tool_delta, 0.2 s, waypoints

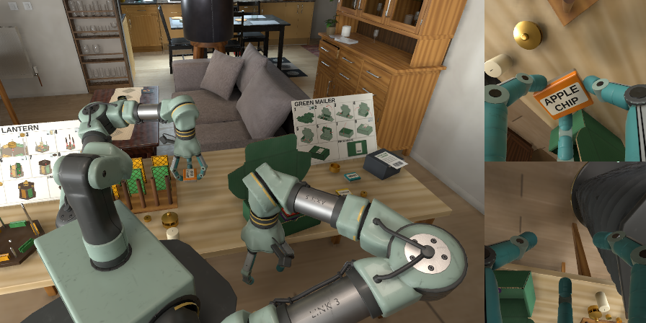R 50 607 463, 0 100 0, -100 0 8, 73, tips 0 -45 146, 38 22 146, -39 22 147. L -174 622 848, -1 100 1, -15 -1 99, 49, tips 0 32 146, 28 -16 146, -29 -16 146. Base. Camera 1605, 1 56 83, 100 -1 0

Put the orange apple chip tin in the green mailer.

R500500500500500500501t500500500i500500500m500500500 L464438508502500495485t500494498i489505496m511504497 B500500500
